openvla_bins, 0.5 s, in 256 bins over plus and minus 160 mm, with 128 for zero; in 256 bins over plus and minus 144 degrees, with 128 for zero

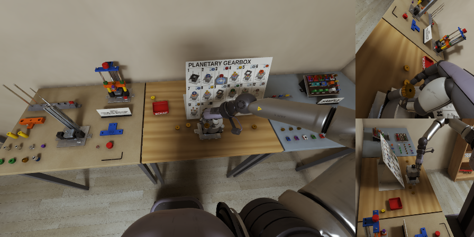R 130 29 631, 0 55 83, -94 -28 19, 18, tips 13 18 104, 12 61 106, 6 37 62, -8 34 55. Base. Camera 669, 0 -55 -83

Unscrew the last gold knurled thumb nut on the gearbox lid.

128 128 128 128 128 128 0 128 137 127 129 117 126 128 128 126 128 128 126 128 128 128
